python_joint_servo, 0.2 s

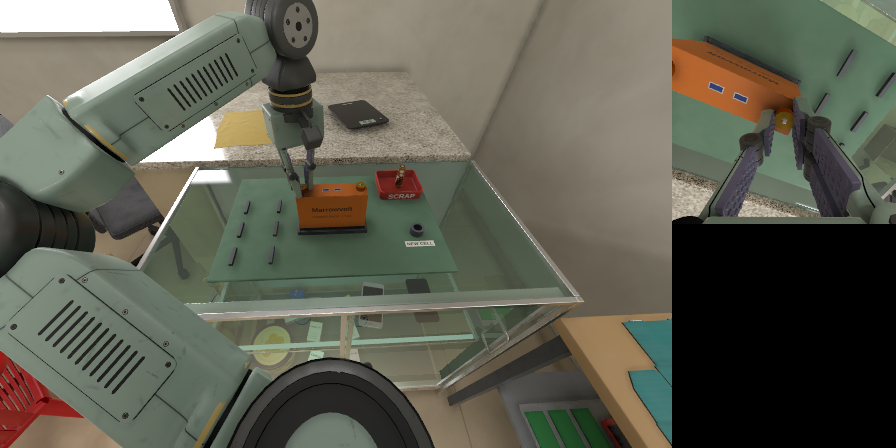R joints -66 111 64 107 62 106 104, 633 46 136, 0 0 -100, -42 91 0, 17. Torso joints 572. Base. Head -3 47. Camera 236 -4 434, 69 -3 -73, -5 -100 0
arm.servo_j([-1.145, 1.932, 1.124, 1.869, 1.074, 1.859, 1.823])
arm.gripper.move(0.017)
torso.move(0.572)
base.move(0.000, 0.000, 0.000)
head.move(-0.045, 0.813)

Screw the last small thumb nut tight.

arm.servo_j([-1.142, 1.934, 1.124, 1.867, 1.072, 1.859, 1.822])
arm.gripper.move(0.031)
head.move(-0.046, 0.811)
